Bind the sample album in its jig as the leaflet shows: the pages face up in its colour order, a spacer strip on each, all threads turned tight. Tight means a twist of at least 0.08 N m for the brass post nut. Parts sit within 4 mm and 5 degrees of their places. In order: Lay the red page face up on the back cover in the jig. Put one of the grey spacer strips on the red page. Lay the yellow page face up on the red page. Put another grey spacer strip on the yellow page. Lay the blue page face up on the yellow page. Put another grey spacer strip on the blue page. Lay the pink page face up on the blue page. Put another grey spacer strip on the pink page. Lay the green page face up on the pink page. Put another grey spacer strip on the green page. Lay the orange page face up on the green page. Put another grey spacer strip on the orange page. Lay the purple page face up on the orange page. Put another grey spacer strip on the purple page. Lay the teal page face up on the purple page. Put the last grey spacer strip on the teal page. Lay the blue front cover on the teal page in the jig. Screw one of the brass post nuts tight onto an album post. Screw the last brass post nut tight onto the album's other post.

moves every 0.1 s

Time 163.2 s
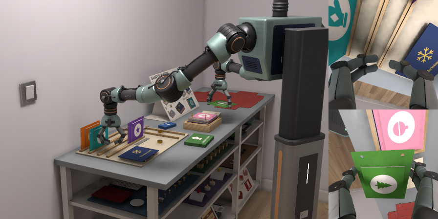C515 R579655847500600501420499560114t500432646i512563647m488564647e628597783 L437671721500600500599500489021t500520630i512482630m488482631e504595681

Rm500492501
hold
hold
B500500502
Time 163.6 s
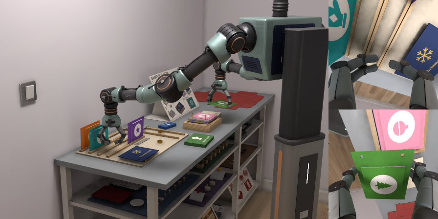C515 R579655847500600501420499560114t500432646i512563647m488564647e628596783 L437671721500600500599500489021t500520630i512482630m488482631e504595680

B499503511
B496507528
B494510543
R499497496500500500500 B493511549
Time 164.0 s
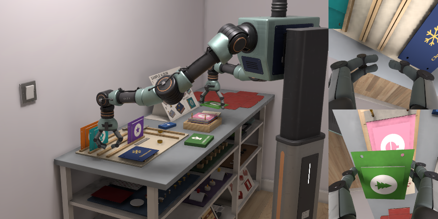C515 R564656840499600500415499553114t500432646i512563647m488564647e620597780 L434671702500600500600500497021t500520630i512482630m488482631e504595670

B494510543
B497506526
hold
hold
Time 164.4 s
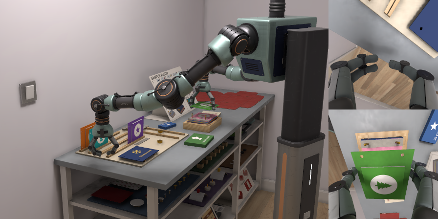C515 R553655832500600500412500547114t500432646i512563647m488564647e611596777 L432671686500600500600500504021t500520630i512482630m488482631e505595657

hold
hold
hold
hold
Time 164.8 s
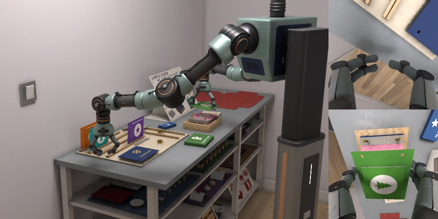C515 R554655833499600500412499547114t500432646i512563647m488564647e612596777 L433671687500600500600500504021t500520630i512482630m488482631e505595657

Ri500490502
hold
hold
hold
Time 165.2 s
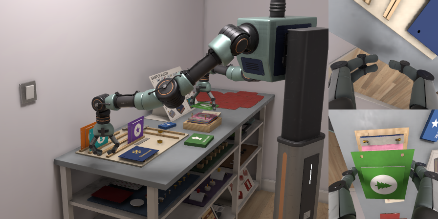C515 R554655833499600500412500547114t500432646i512563647m488564647e612596777 L433671687500600500600500504021t500520630i512482630m488482631e505595657

R501499499 L502488499
R500499498 L502476499
L503464500
L504460500
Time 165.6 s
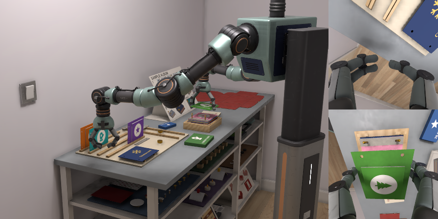C515 R554655833500600500412500547114t500432646i512563647m488564647e612596777 L433661687500600500600500504021t500520630i512482630m488482631e504593653

L503463501
L503473500
L502486500
hold
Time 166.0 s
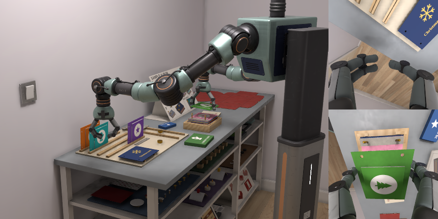C515 R554655833499600500412500547114t500432646i512563647m488564647e612596777 L433652687500600500600500504021t500520630i512482630m488482631e503590648

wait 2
L502498500
hold
R501499499
R498501493501499497500
R494503488501499495500
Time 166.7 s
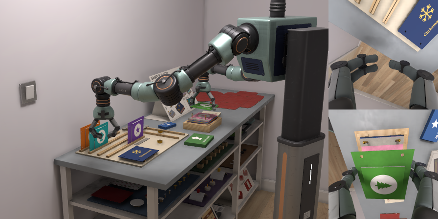C515 R553656832501600500412501547114t500432646i512563647m488564647e611596777 L433652688500600500600500504021t500520630i512482630m488482631e503590648

R492504485502500494500
R494504488502500495500
R497506492501500497500
R501509497
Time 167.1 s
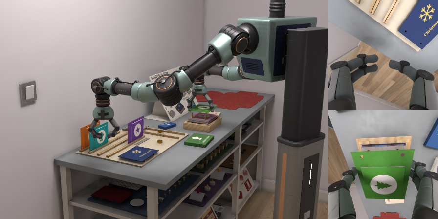C515 R550658828508600502412506547114t500432646i512563647m488564647e607593775 L433652687500600500600500504021t500520630i512482630m488482631e503590648

R503510500
R502509500
R501505500
R501501499
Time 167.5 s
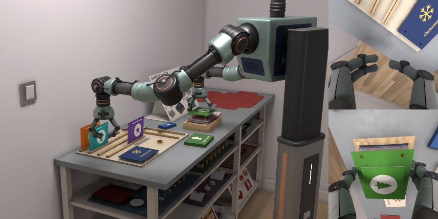C515 R550662828508600502412506547114t500432646i512563647m488564647e607592776 L433652688500600500600500504021t500520630i512482630m488482631e503590648

hold
hold
hold
hold
R502504500
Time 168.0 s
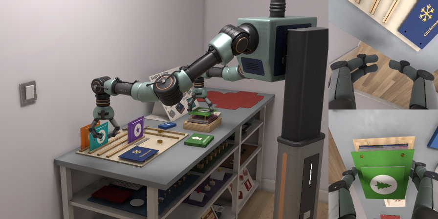C515 R550662827508600502412506547114t500432646i512563647m488564647e607592776 L433652688500600500600500504021t500520630i512482630m488482631e503590648

R502509500
R503511499500501500500
R503509499
R502505500
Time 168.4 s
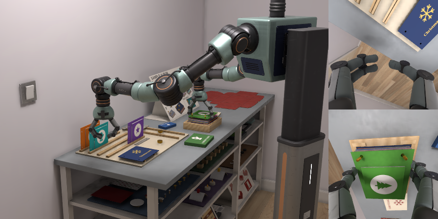C515 R550667827508600502412506548114t500432646i512563647m488564647e607591777 L433652688500600500600500504021t500520630i512482630m488482631e503590648

R502501500
hold
hold
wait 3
R503499499
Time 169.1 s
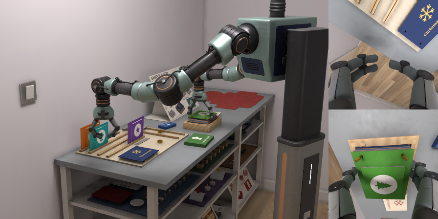C515 R550667828508600502412506548114t500432646i512563647m488564647e607591777 L433652688500600500600500504021t500520630i512482630m488482631e503590648

hold
hold
Rt500508502i500492502m500494501
R502500499t500503501i500497501m500498501
Rt500499500i500501500m500501500
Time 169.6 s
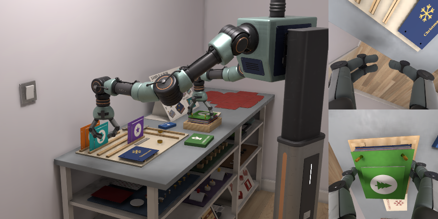C515 R550668828508600502412506548116t500432646i512564647m488565646e607591777 L433652688500600500600500504021t500520630i512482630m488482631e503590648

R503497499t500498500i500502500m500502500
R504489500t500497500i500503500m500503500
R505482501t500496500i500504500m500504500
R509478504t500490497i500511498m500511498
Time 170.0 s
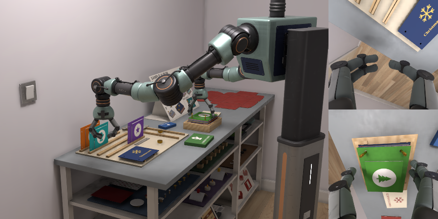C515 R551663828508600502412506548125t500427645i512569646m488569646e607593776 L433652688500600500600500504021t500520630i512482630m488482631e503590648

R512478507t500491497i500512497m500512497
R513481508
R510486507
R506492503t500499499
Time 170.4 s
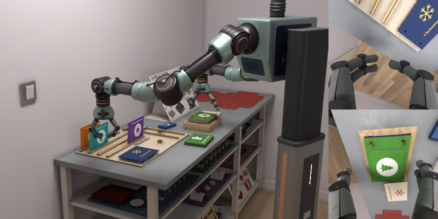C515 R556657831508600502412506548126t500419643i512579644m488580644e610596776 L433652688500600500600500504021t500520630i512482630m488482631e503590648

R503497501
R502499499
hold
hold
B502498493
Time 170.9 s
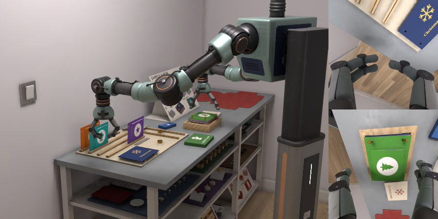C515 R556656831508600502412506548126t500419642i512580643m488580643e610596776 L433652688500600500600500504021t500520630i512482630m488482631e503590648

B506495480
B510491464
B513487451
B516483440
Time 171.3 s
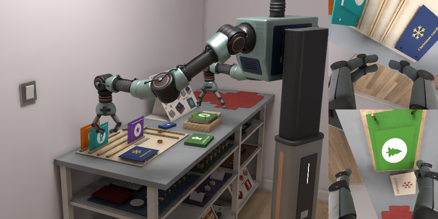C515 R566656839509600502416506554126t500419642i512580643m488580643e618595782 L434652704500600500600500497021t500520630i512482630m488482631e500590664

B518481431
B519480425
B519479422
B519480426
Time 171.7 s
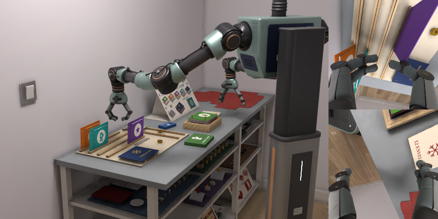C515 R599656859509600500428506570126t500419642i512580643m488580643e639596792 L443652754500600500597500477021t500520630i512482630m488482631e500590701

B518481428
B516483438
B513486449
B510490461
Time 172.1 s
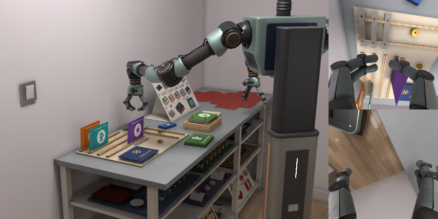C515 R635657871508600498443506582126t500419642i512580643m488580643e660596797 L461652798500600499591500458021t500520630i512482630m488482631e506590734

B507494474
B503498490
hold
hold
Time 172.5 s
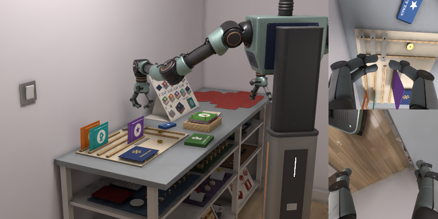C515 R646656873508600498449506586126t500419642i512580643m488580643e665596797 L468652811500600500588500453021t500520630i512482630m488482631e508590742

hold
hold
hold
hold
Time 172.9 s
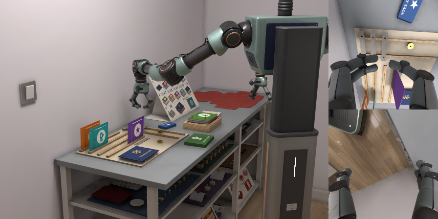C515 R646656873508600498448506585126t500419642i512580643m488580643e665596798 L468652811500600500588500453021t500520630i512482630m488482631e508590742

hold
hold
hold
hold
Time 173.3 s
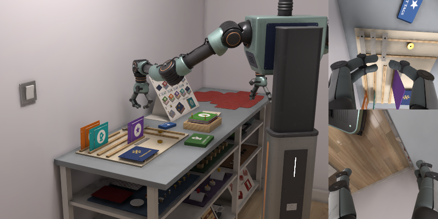C515 R646656873508600498448506585126t500419642i512580643m488580643e665596798 L468652811500600500588500453021t500520630i512482630m488482631e508590742

hold
hold
hold
L502509498
L502521497
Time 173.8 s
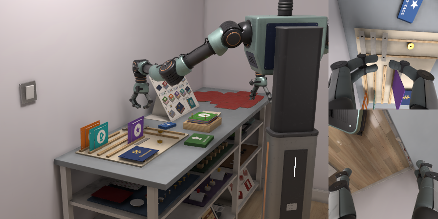C515 R646656873508600498448506585126t500419642i512580643m488580643e665596798 L468652811500600500588500453021t500520630i512482630m488482631e508590742

L503533496
L502537497
L502532497
L502523498
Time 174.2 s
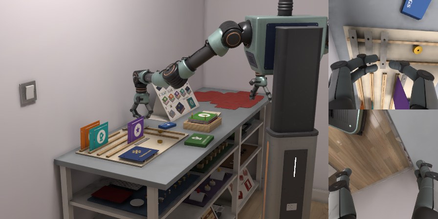C515 R646656873508600498448506585126t500419642i512580643m488580643e665596798 L468668810501600500588499453021t500520630i512482630m488482631e513595745

L502510498
hold
hold
hold
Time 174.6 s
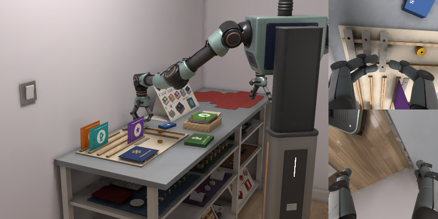C515 R646656873508600498448506585126t500419642i512580643m488580643e665596797 L468671809500600500588500453021t500520630i512482630m488482631e514596745

L501499499
hold
hold
hold
L500506498501500500500
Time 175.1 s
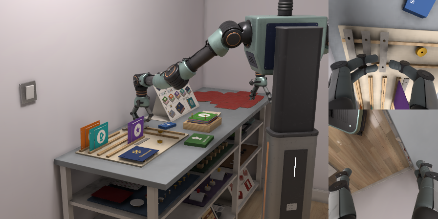C515 R646656873508600498448506585126t500419642i512580643m488580643e665596798 L468671809500600500588500453021t500520630i512482630m488482631e514596746

L500514498502500500500
L500517498
L500516499502501500500
L501513499
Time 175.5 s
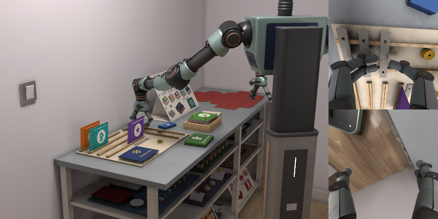C515 R646656873508600498448506585126t500419642i512580643m488580643e665596798 L468678809501600502588500452021t500520630i512482630m488482631e515597748

L502511499
L501505499
hold
hold
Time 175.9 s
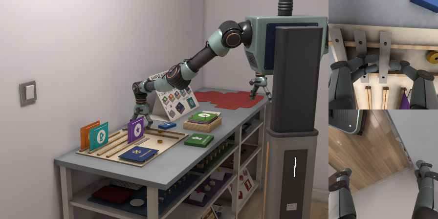C515 R646656873508600498448506585126t500419642i512580643m488580643e665596798 L468681809501600503588501452021t500520630i512482630m488482631e516597749

hold
hold
Lt500493500i500505500m500505500
hold
Li500505500m500505500
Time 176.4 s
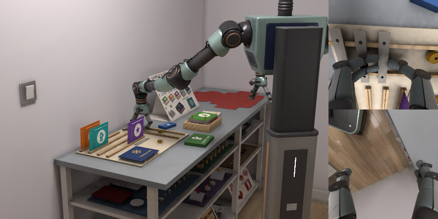C515 R646656873508600498448506585126t500419642i512580643m488580643e665596798 L468681809501600503588501452014t500516630i512484631m488484631e516597749

Lt500500498i500501499m500501499
Lt500498497i500502498m500502498
hold
Lt500497498i500502499
Lt500496498
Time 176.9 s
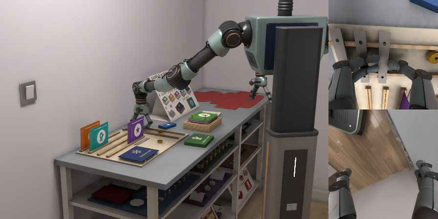C515 R646656873508600498448506585126t500419642i512580643m488580643e665596798 L468681809501600503588501452014t500516629i512485630m488485630e516597749

Lm500502500
hold
hold
L501493499
L501486499
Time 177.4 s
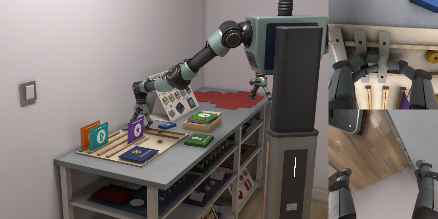C515 R646656873508600498448506585126t500419642i512580643m488580643e665596798 L468681809501600503588501452014t500516629i512485630m488485630e516597749

L502475499500500500500
L507469500500502500500
L520473506500509500500
L534483511500515500500
